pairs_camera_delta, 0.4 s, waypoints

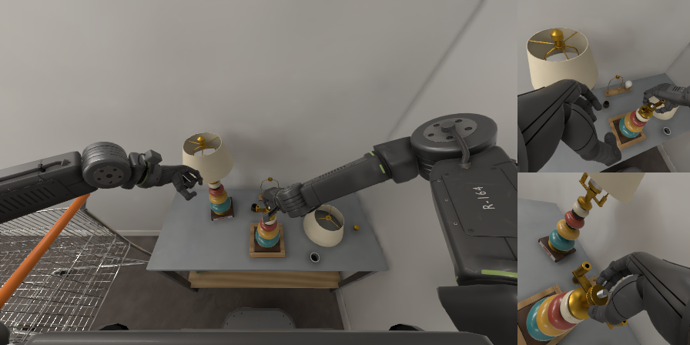R 41 125 618, 1 67 74, -41 -67 62, 28, tips 12 18 105, 20 60 105, 5 59 105, -8 33 54, -18 33 49. L -161 49 470, 64 67 37, -3 50 -87, 23, tips 13 -15 91, 14 -64 91, 5 -37 63, -8 -33 55, -18 -33 50. Base. Head 0 48. Camera 854, 0 -67 -74

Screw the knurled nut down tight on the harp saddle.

R: position x=+0 y=+0 z=+0 rotation rx=+0.5 ry=+15.8 rz=+17.9 grip=-19 thumb thumb_x=+1 thumb_y=+9 thumb_z=-2 index index_x=-1 index_y=-4 index_z=-1 middle middle_x=+0 middle_y=-4 middle_z=-1 ring ring_x=+0 ring_y=+0 ring_z=+0 little little_x=+1 little_y=+0 little_z=+0 | L: position x=-1 y=+0 z=-1 rotation rx=+0.0 ry=+0.1 rz=-0.1 grip=+1 thumb thumb_x=+0 thumb_y=+0 thumb_z=+0 middle middle_x=+0 middle_y=+0 middle_z=+0 ring ring_x=+0 ring_y=+0 ring_z=+0 little little_x=+0 little_y=+0 little_z=+0 | base forward=+0 left=+0 turn_left=+0.0
